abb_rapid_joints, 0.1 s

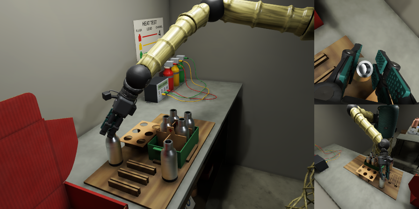R joints 106 21 53 82 77 40 62, 982 -39 164, 56 12 -82, 20 -98 0, 30. Torso joints 701. Camera 736 672 555, 7 -92 -39, -100 -5 -6
MoveAbsJ [105.8,20.8,53.1,81.8,77.1,39.7,61.8], vmax, fine, tool0;
g_MoveTo 29.9;
Set_torso [700.6];

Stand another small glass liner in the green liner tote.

MoveAbsJ [106.2,20.9,53.2,82.1,77.2,39.9,61.8], vmax, fine, tool0;
g_MoveTo 21.9;
